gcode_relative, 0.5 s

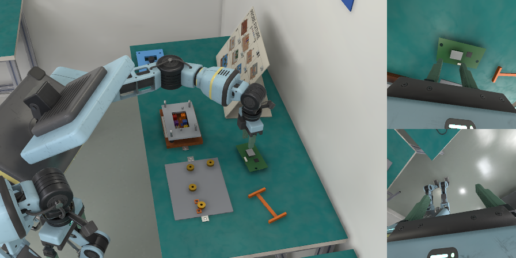R 328 -281 347, 0 0 -100, 0 -100 0, 110. L 618 449 78, 0 0 -100, 58 -81 0, 42. Base. Camera 785 -789 1337, -21 68 -70, 96 29 0

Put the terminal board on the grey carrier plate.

T2 G91 G1 X12.3 Y-5.4 Z-21.8 A-0.1 B0.2 C0.5 S41.7
